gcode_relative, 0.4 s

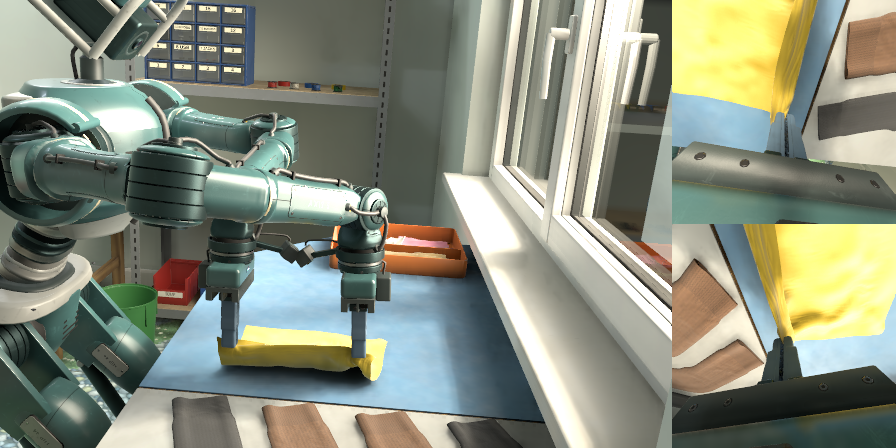R 511 -224 803, 6 -7 -100, 2 100 -7, 2. L 319 -224 802, 1 -9 -100, -1 -100 9, 2. Base. Camera 511 -1102 1242, -5 96 -28, 100 7 6

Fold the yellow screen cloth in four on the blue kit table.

T1 G91 G1 X5.2 Y31.8 Z16.8 A6.9 B0.2 C-0.9 S0.8
T2 G91 G1 X5.7 Y36.7 Z16.8 A7.0 B-1.3 C-0.7 S1.2
